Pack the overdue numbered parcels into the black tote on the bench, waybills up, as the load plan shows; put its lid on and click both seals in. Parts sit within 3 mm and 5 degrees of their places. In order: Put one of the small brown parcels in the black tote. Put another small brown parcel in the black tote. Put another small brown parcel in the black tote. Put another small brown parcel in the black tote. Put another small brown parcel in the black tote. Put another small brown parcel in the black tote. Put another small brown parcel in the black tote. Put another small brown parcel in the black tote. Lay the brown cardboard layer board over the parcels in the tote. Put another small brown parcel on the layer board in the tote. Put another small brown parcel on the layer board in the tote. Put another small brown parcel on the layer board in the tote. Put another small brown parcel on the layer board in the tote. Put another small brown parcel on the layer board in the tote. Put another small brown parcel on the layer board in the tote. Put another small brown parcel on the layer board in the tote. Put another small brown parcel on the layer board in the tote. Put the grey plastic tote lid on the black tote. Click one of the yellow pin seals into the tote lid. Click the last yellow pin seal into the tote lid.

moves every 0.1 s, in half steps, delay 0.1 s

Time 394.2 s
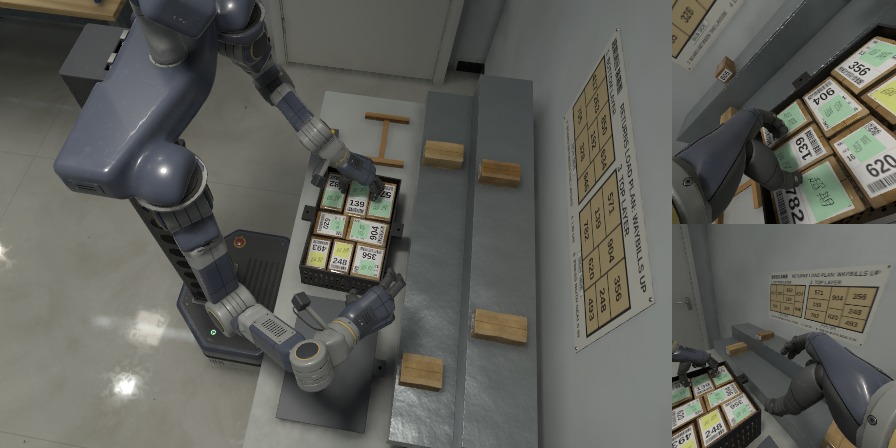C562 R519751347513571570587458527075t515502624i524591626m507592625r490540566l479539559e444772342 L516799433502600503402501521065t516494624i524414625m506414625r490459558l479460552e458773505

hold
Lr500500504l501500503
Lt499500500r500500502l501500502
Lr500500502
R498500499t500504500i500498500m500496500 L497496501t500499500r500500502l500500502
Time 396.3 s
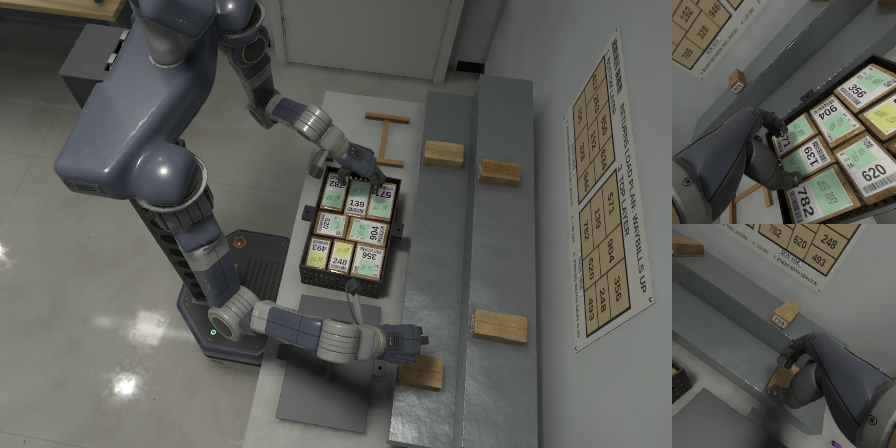C562 R535775326508598520600492497034t515522625i524572626m507571625r490540566l479539559e447771340 L516785430502600503402501521065t515494624i524413625m506413625r490460566l479461559e454779489

R525538469475522513500
R519530478481516509500
R509514489489508504500
R502504496495504502500
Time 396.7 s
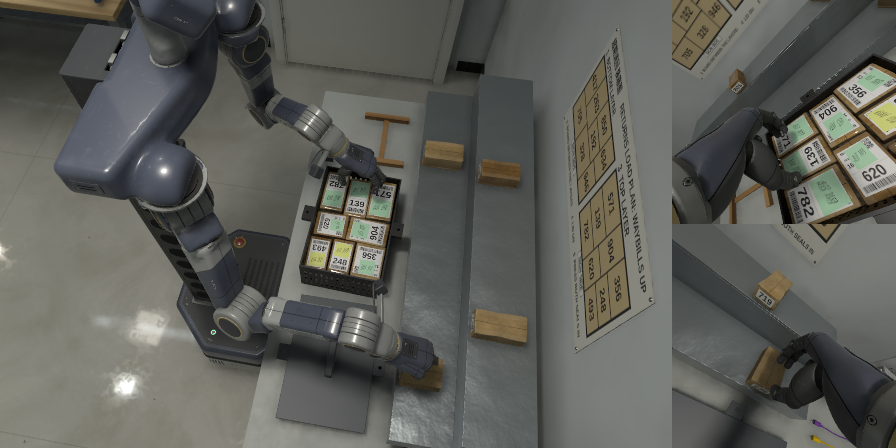C562 R541783318501600502599500484034t515522625i524572626m507571625r490540566l479539559e450770340 L516785430502600503402501521065t515494624i524413625m506413625r490460566l479461559e454779489

hold
hold
hold
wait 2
L498500504
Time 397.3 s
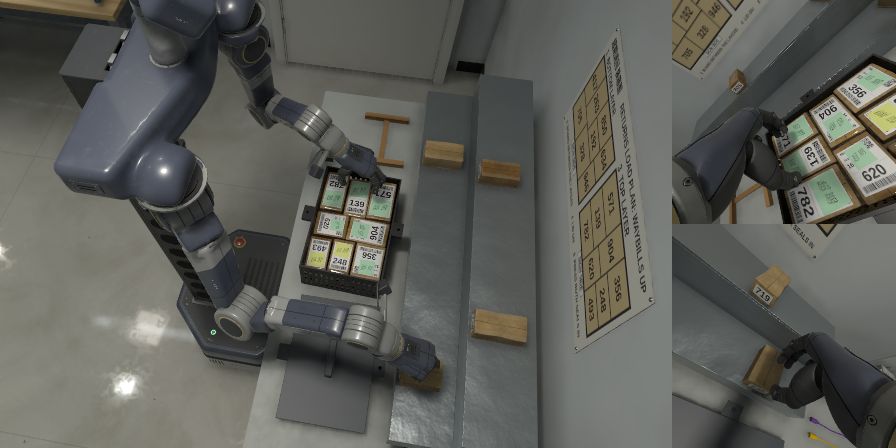C562 R541784318500600500598500482034t515522625i524572626m507571625r490540566l479539559e450769340 L516785430502600503402501521065t515494624i524413625m506413625r490460566l479461559e454779489

hold
hold
hold
B496500500
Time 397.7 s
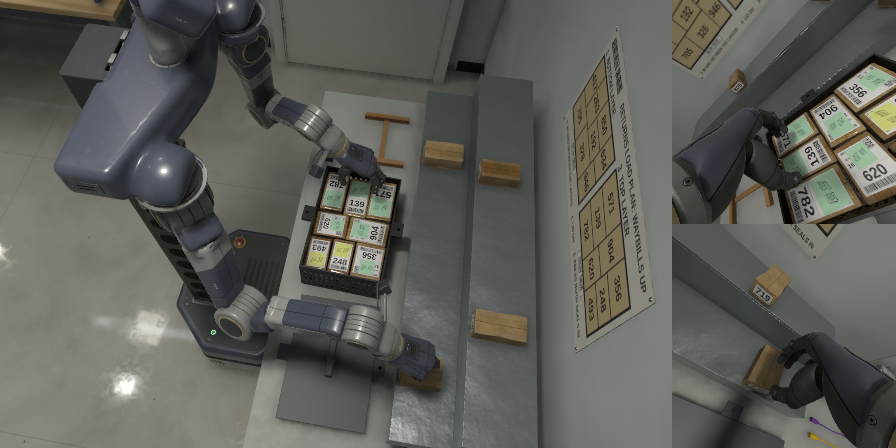C562 R541784318500600500598500482034t515522625i524572626m507571625r490540566l479539559e450769340 L516785430502600503402501521065t515494624i524413625m506413625r490460566l479461559e454779489

B486500500
B471500501
B457500501
B448500502
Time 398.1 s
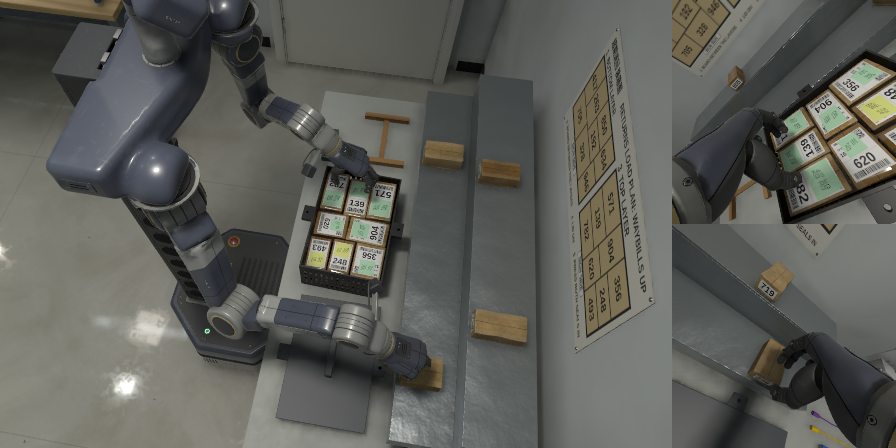C562 R534785319499600500598501482034t515522625i524572626m507571625r490540566l479539559e444770341 L509786432501600503402501521065t515494624i524413625m506413625r490460566l479461559e448779490

B443500502
B442500502
R506504501 B447501501
B457501501
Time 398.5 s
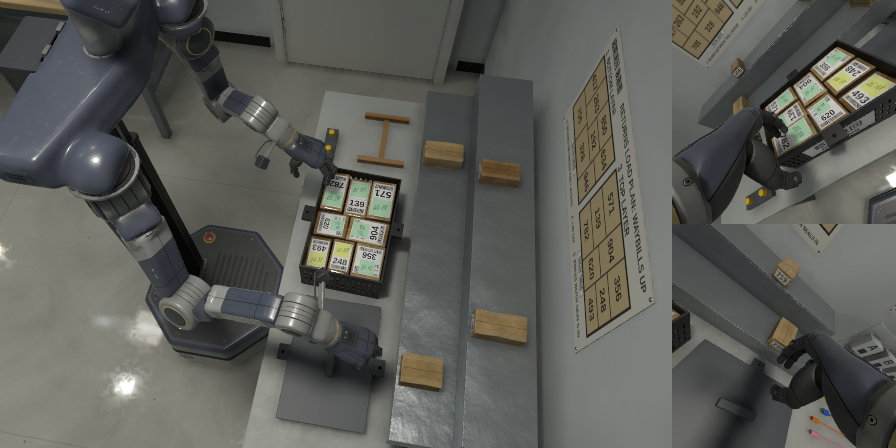C562 R508784324500600500598500482034t515522625i524572626m507571625r490540566l479539559e421770345 L482785437502600503402502520065t515494624i524413625m506413625r490460566l479461559e424779494

B469500501
B483500500
hold
hold
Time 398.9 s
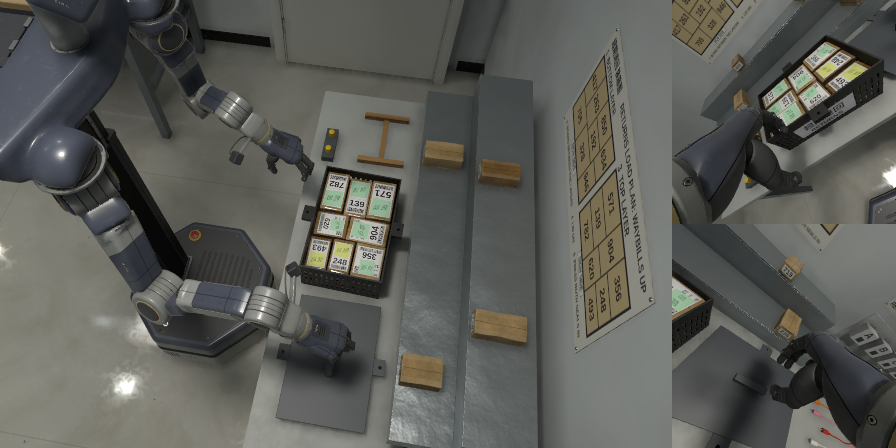C562 R497783327500600500598500483034t515522625i524572626m507571625r490540566l479539559e407769348 L471785439503600503402502520065t515494624i524413625m506413625r490460566l479461559e409779497

hold
hold
hold
hold
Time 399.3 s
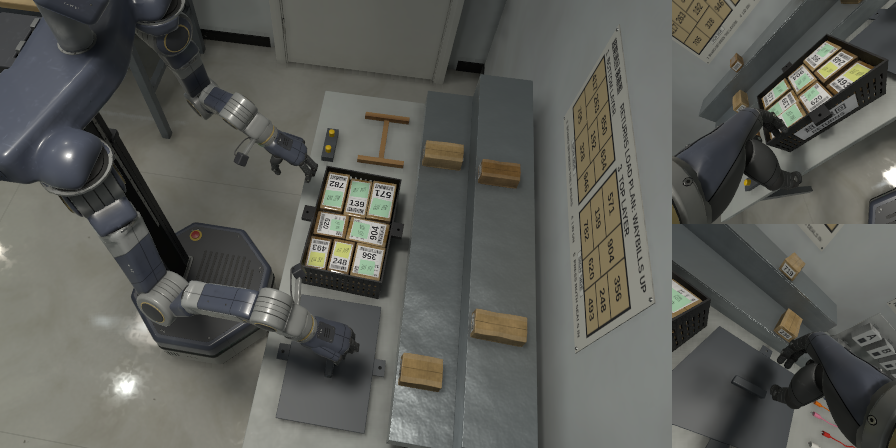C562 R499784327500600500598500483034t515522625i524572626m507571625r490540566l479539559e407769348 L473786439502600503402501520065t515494624i524413625m506413625r490460566l479461559e410779497

hold
hold
hold
hold
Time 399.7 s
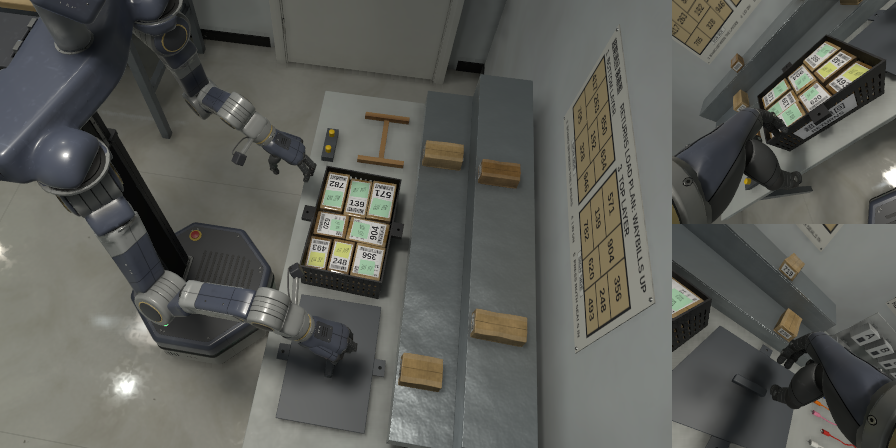C562 R498784327500600500598500483034t515522625i524572626m507571625r490540566l479539559e407769348 L472786439502600503402501520065t515494624i524413625m506413625r490460566l479461559e410779497

R497530503
R494562504
R494576504
R497574501
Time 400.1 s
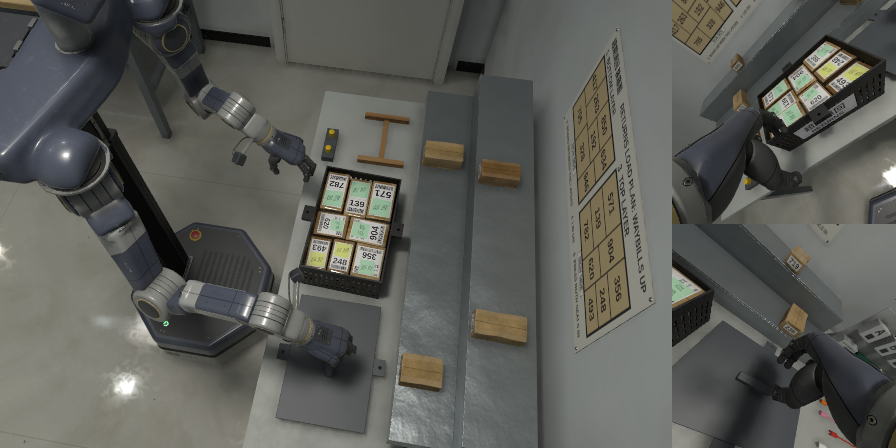C562 R498793327500600500598500483034t515522625i524572626m507571625r490540566l479539559e405771350 L472785439502600503402501520065t515494624i524413625m506413625r490460566l479461559e410779497

R497572501
R497562503
R497540503
R497518501
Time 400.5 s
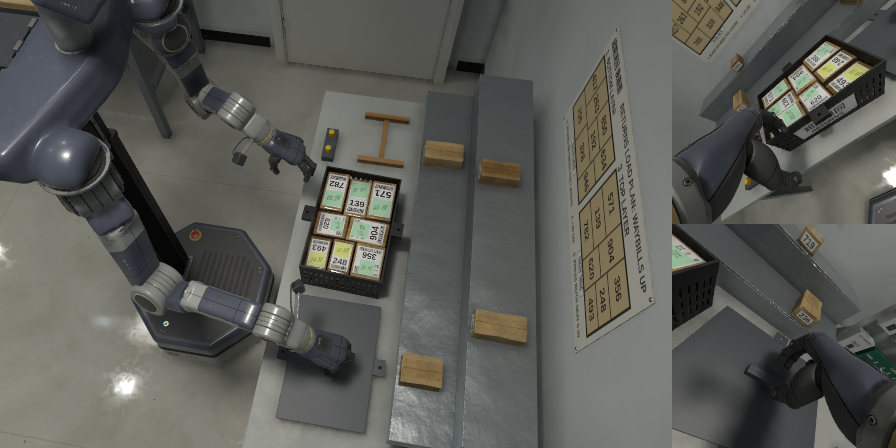C562 R497808327500600500598500483034t515522625i524572626m507571625r490540566l479539559e401774355 L472786439502600503402501520065t515494624i524413625m506413625r490460566l479461559e410779497

R497504501
R497500501
hold
hold
R499518502500498500500
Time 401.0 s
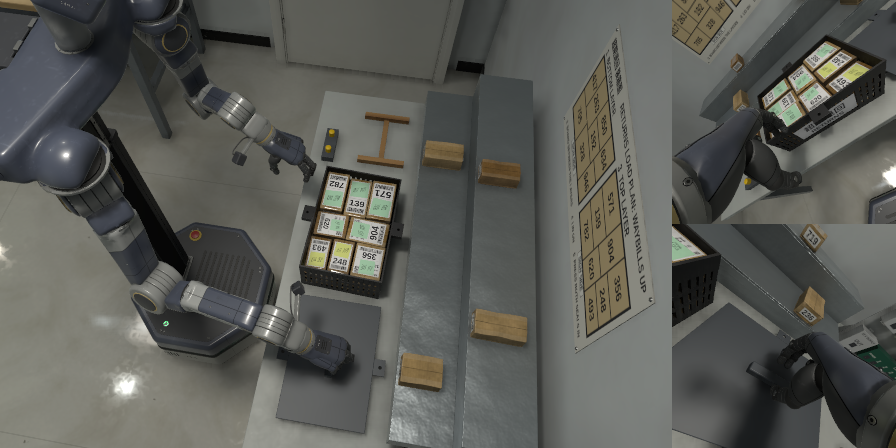C562 R497809327500600500598500483034t515522625i524572626m507571625r490540566l479539559e401775356 L472785439502600503402501520065t515494624i524413625m506413625r490460566l479461559e410779497

R501538503
R498540504
R498530504
R499518502501500498500
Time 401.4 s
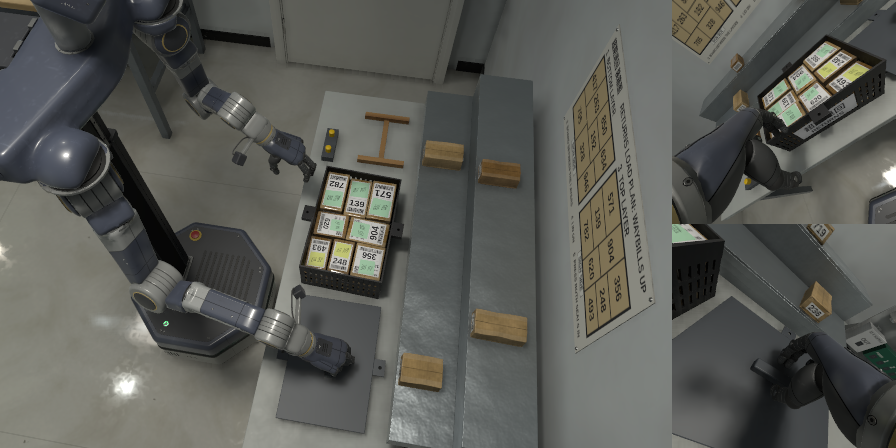C562 R498816327500600500599500484034t515522625i524572626m507571625r490540566l479539559e400775357 L472786439502600503402501520065t515494624i524413625m506413625r490460566l479461559e410779497

R497510501
hold
hold
R499498502
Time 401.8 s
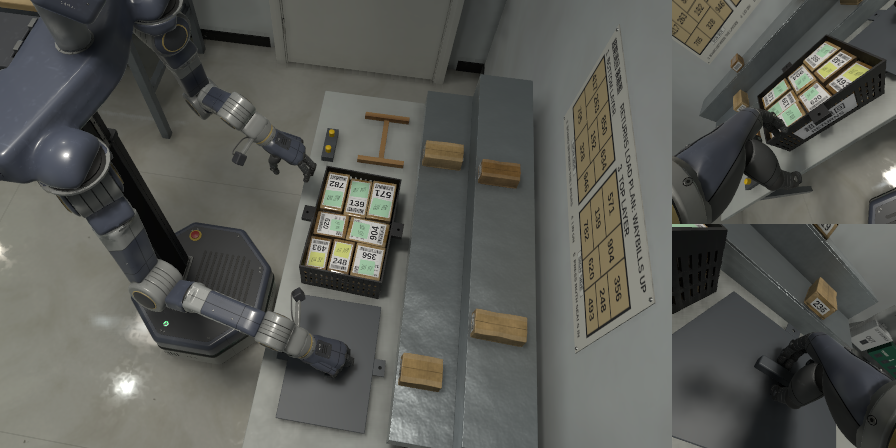C562 R497819327500600500599500484034t515522625i524572626m507571625r490540566l479539559e400775357 L472785439502600503402501520065t515494624i524413625m506413625r490460566l479461559e410779497

hold
Rt500504500i500494500m500495500
Rt500505500i500493500
Rt500505500i500493500m500495500
Rt500505500i500493500m500495500
Rt500505500i500493500m500495500
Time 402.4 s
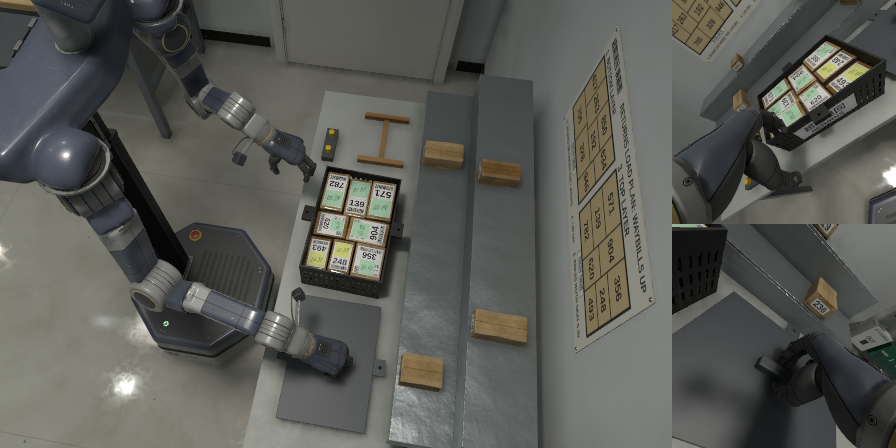C562 R498819327500600500599500484024t515527625i524565626m507566625r490540566l479539559e400775357 L472785439502600503402501520065t515494624i524413625m506413625r490460566l479461559e410779497

Rt500504500i500493500m500494500
Rt500505500i500499499m500494500
Rt500501500i500498499m500497500
Rt500510497i499492498m499497498r500500499
